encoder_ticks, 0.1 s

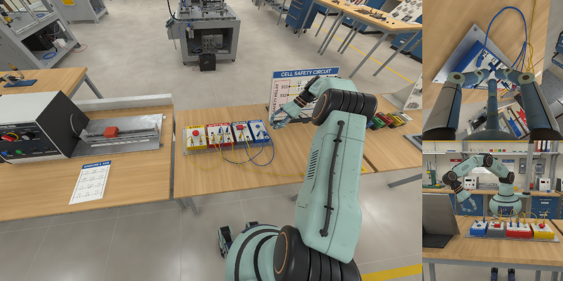R joints 33 56 54 27 91 -145, 511 -221 131, -14 55 -82, -22 79 57, 11, tips 0 -15 144, 12 7 144, -11 6 144. Torso joints 275. Base. Camera 45 199 716, 58 -8 -81, -14 -99 0
2418,2684,2665,2355,3082,399,11,0,-15,144,12,7,144,-11,6,144,275,0,0,2048

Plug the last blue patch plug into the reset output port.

2420,2609,2724,2291,3045,378,9,0,-15,146,13,8,147,-12,7,147,275,0,0,2048
